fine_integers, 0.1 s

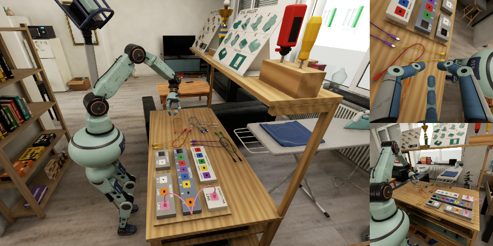R 440 96 1023, -17 -63 -76, -98 20 5, 29, tips 0 -23 146, 19 11 147, -20 12 146. Base. Camera 356 -1007 1580, 14 85 -50, 99 -16 0
44003,9588,102335,16019,-19330,5301,2938,0,-2290,14624,1919,1142,14658,-1973,1150,14641,0,0,0

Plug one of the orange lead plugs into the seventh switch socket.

45231,14200,101569,17848,-16541,5589,2957,0,-2299,14623,1948,1157,14670,-1927,1118,14690,1,-15,0
